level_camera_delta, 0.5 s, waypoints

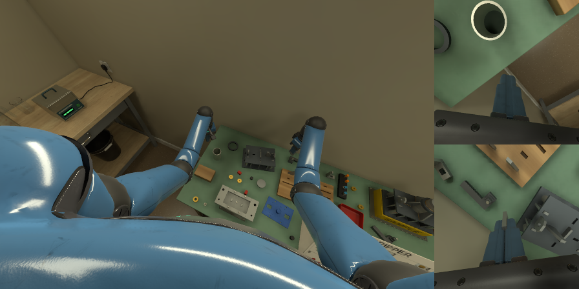R 424 741 424, 1 100 1, -88 1 -48, 5. L -59 783 530, 0 100 1, -97 0 -26, 0. Base. Camera 902, 0 85 53, 100 0 0

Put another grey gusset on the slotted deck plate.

R365499561499568502495 L500500500 B500500500
